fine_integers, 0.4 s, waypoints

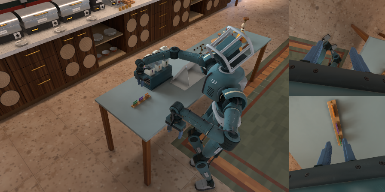R 593 -312 196, 0 0 -100, -67 74 0, 27. L 403 336 320, -1 0 -100, 71 -71 -1, 67. Base. Camera 591 1180 1362, -1 -75 -66, -100 4 -2
59334,-31248,19589,-11254,29309,-51,2698,40327,33648,31986,-29012,-12014,155,6723,0,0,0

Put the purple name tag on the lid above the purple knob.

59540,-30980,3974,-11385,29256,-163,2698,40330,33635,32011,-29013,-12013,157,6723,-1,0,3
